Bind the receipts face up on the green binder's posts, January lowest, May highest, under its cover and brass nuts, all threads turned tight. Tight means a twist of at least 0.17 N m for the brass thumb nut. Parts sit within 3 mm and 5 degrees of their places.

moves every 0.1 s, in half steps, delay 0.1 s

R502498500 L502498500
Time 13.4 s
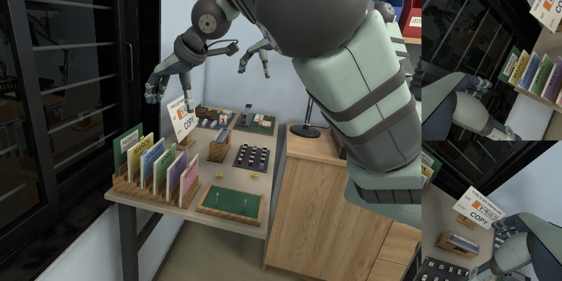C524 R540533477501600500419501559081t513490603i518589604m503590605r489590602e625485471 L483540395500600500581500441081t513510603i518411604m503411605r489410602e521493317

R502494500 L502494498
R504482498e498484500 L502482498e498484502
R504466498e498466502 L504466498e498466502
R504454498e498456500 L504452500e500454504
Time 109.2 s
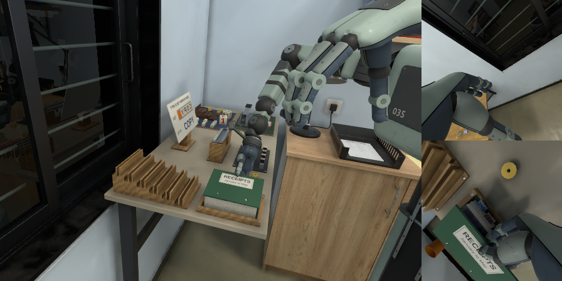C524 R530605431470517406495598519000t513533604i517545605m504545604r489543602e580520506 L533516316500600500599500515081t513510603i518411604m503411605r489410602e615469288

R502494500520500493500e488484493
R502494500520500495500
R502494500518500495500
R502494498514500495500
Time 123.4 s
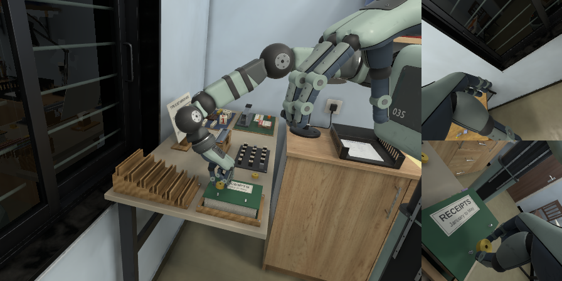C524 R515600411500600500598500478010t513524605i513555605m505537552r492537547e547518436 L533516316500600500599500515081t513510603i518411604m503411605r489410602e615469288

R502510502
R502508502
R502508502
R502510502t500515496
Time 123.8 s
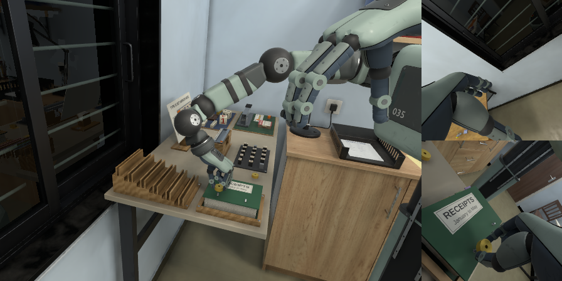C524 R515602411500600500598500478010t513524605i513555605m505537552r492537547e547521436 L533516316500600500599500515081t513510603i518411604m503411605r489410602e615469288

R502508502
R502506502
R504506502
R504506500
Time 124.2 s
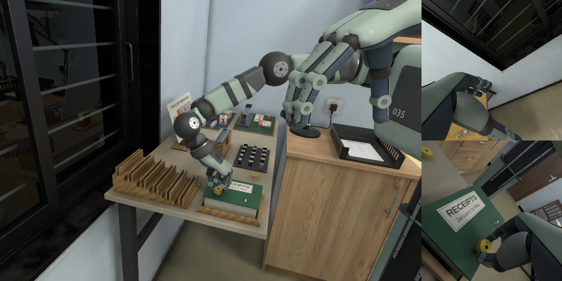C524 R515604411500600500598500478010t511524605i513555605m505537552r492537547e547523436 L533516316500600500599500515081t513510603i518411604m503411605r489410602e615469288

R504504500
R504504502
R504504502
R504502502
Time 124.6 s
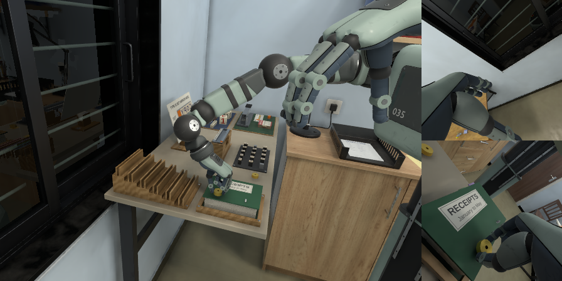C524 R515606411500600500598500478010t511524605i513554605m505537552r492537547e547524436 L533516316500600500599500515081t513510603i518411604m503411605r489410602e615469288

R504498502
hold
hold
Rt503516495
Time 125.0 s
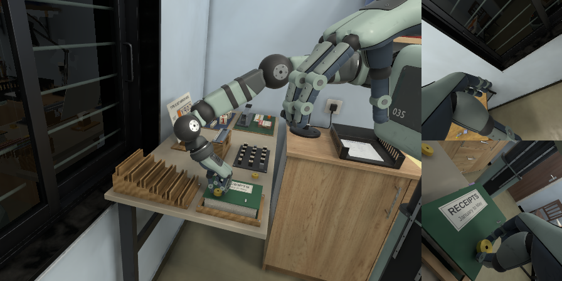C524 R515606411500600500598500478010t511524605i513554605m505537552r492537547e547525436 L533516316500600500599500515081t513510603i518411604m503411605r489410602e615469288

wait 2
R504498500500518500500t502511497i502490497
R504498500500542500500t500503499i500497499
R504498502500574500500t500499500i500501500
R504498502500602500500
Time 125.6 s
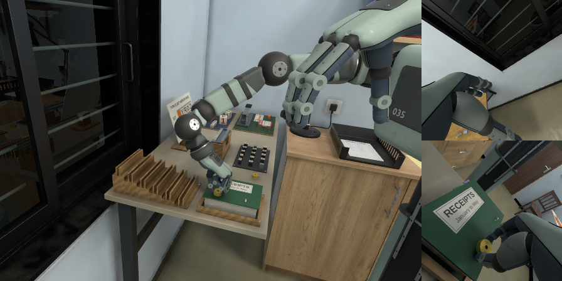C524 R515606411500600500593500464011t511523605i513555605m505537552r492537547e547522438 L533516316500600500599500515081t513510603i518411604m503411605r489410602e615469288

R504498502498614500500
R502498502498616500500t501501500
R502498500498616500500
R500498500500616500500i500498500e515450551
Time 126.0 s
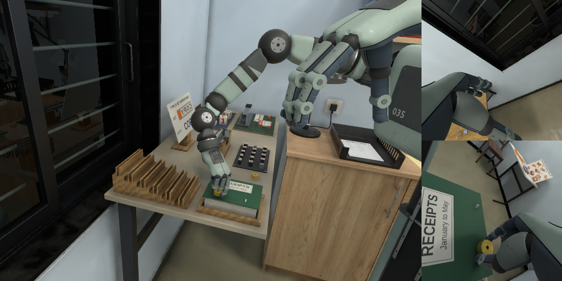C524 R515606411500600500539500408013t511522605i513557606m505537552r492537547e547508449 L533516316500600500599500515081t513510603i518411604m503411605r489410602e615469288

R502500500500616500500i500497500
R502500500500616500500
R502500502500616502500
R500500502500614502500i500497499
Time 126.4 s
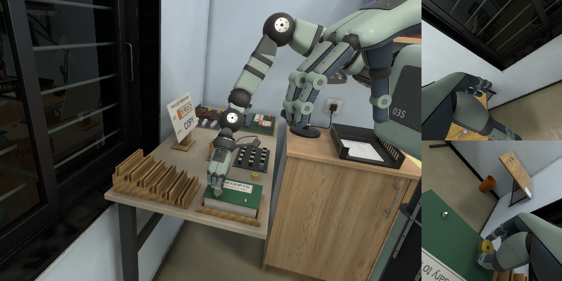C524 R515606411501600500455501411012t511522605i513556606m505537552r492537547e551498458 L533516316500600500599500515081t513510603i518411604m503411605r489410602e615469288

R500500502500606500500i500496499
R500500502500600500500
R502500504502596500500i500495499
R502500504502594500500
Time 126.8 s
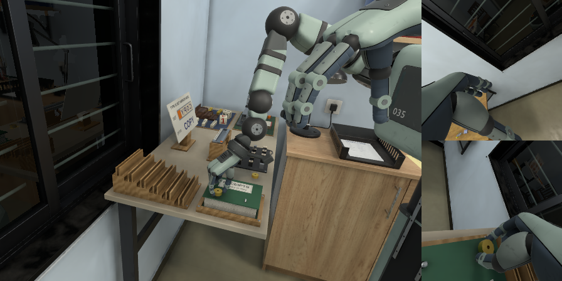C524 R515606410501600499405501469012t511523605i513556606m505537552r492537547e550495450 L533516316500600500599500515081t513510603i518411604m503411605r489410602e615469288

R502500504502596500500i500495498
R504500506500604500500
R504500506500614500500i500495498
R506500506502618498500t501503499i500497499m500499509r500497508e511550414
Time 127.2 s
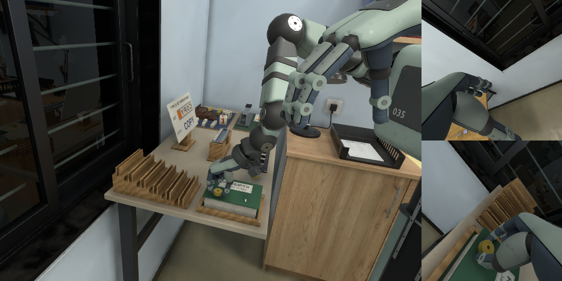C524 R514606410500600499408501538012t511522605i512556605m505537552r492537547e549501433 L532516316500600500599500515081t513510603i518411604m503411605r489410602e615469288

R508500506502620498500t501508498i501494499e523538405
R508500504500616498500t502513497i502490498m500500505r500499504e527544409
R506500502500610498500t501512497i502489497m500500499r500501498e528554421
R504500504500596498500t500504499i500496499r500500498e528562431
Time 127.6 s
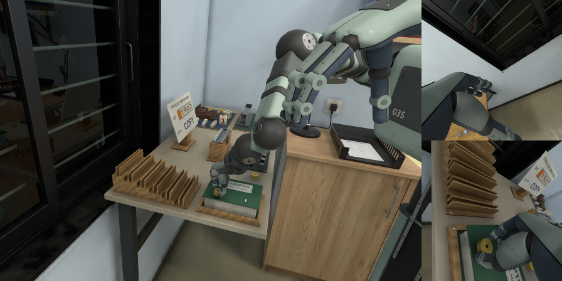C524 R515606411500600500469500595010t513524604i513556605m505536560r492534554e553510415 L533516316500600500599500515081t513510603i518411604m503411605r489410602e615469288

R502498504500580500500t499499500i499501500
R504498502500550500500t499499500i499502500
R504498500498514500500t500499500
R504500504500474500500t500499500i500501500e495472510
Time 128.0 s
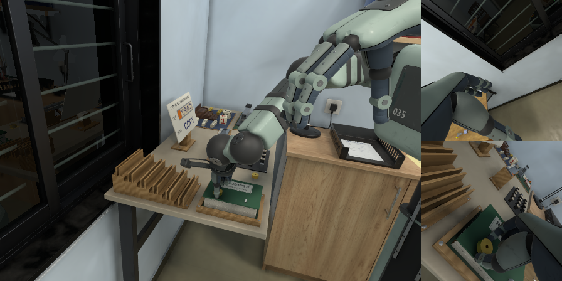C524 R515606411500600500526499597012t512522605i513557605m505536558r492534552e558523404 L533516316500600500599500515081t513510603i518411604m503411605r489410602e615469288

R504500504500436500500t500497500i500502500
R504498500500410502500t500494500i500505500m500500501r500500501
R504496500498396502500i500504500m500500502r500500502e488424539
R504498500498386500500m500500503r500500503
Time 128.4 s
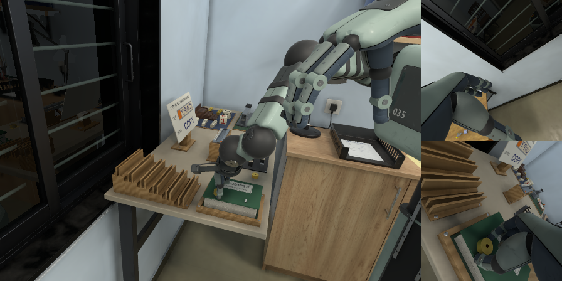C524 R515606411500600501486499599017t512519605i513560605m505536558r492534552e556511409 L533516316500600500599500515081t513510603i518411604m503411605r489410602e615469288

R502498502500382500500i500501500m500501503
R502498502500382500500
R504498502500388500500e493456554
R504500502498390502500
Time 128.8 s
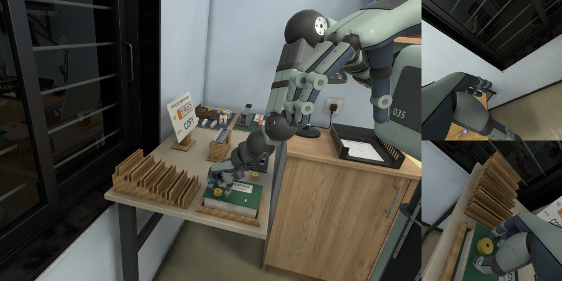C524 R515606410501600500416501554022t512516605i513563605m505537562r492534555e555497417 L533516316500600500599500515081t513510603i518411604m503411605r489410602e615469288

R502500504498396502500
R500498504500402502500
R498496504500404500500
R500498502500400500500
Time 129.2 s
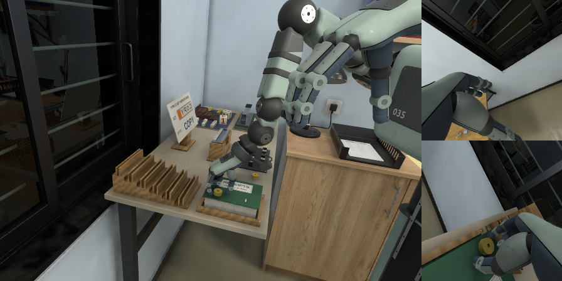C524 R515606411500600501402500480022t512516605i513563605m505537562r492534555e553491431 L533516316500600500599500515081t513510603i518411604m503411605r489410602e615469288

R500498502498396500500
R500500502498388500500
R500500502498382500500
R500500502500380500500
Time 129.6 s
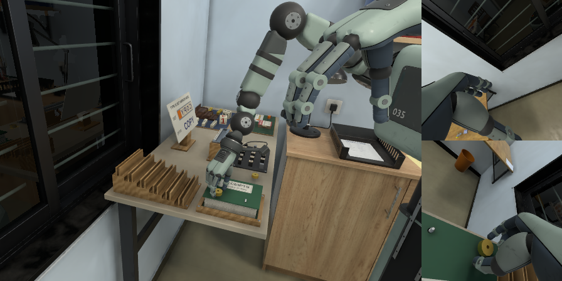C524 R515606411501600500443501418022t512516605i513563605m505537562r492534555e551494442 L533516316500600500599500515081t513510603i518411604m503411605r489410602e615469288

R502498502500382502500
R504498500500382500500
R504500500500380500500
R504500500500382500500
